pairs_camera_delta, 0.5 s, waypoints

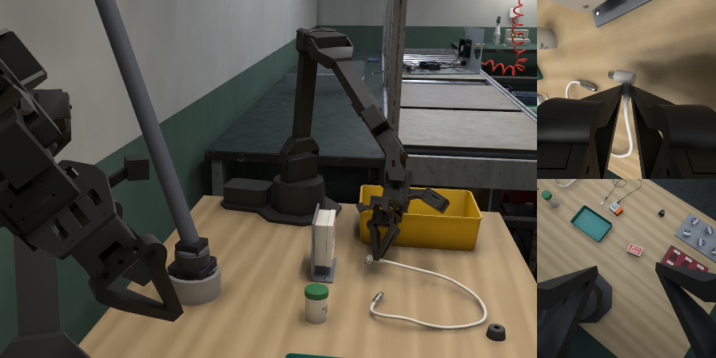R -91 87 466, 48 73 49, 49 24 -84, 66. L 214 147 1164, -19 97 -16, 38 22 90, 9. Camera 1336, 0 -95 -30

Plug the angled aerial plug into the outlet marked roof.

R: position x=+0 y=+0 z=+0 rotation rx=+0.0 ry=-0.1 rz=+0.0 | L: position x=-12 y=-34 z=-30 rotation rx=-1.4 ry=+17.8 rz=+5.1 grip=-9
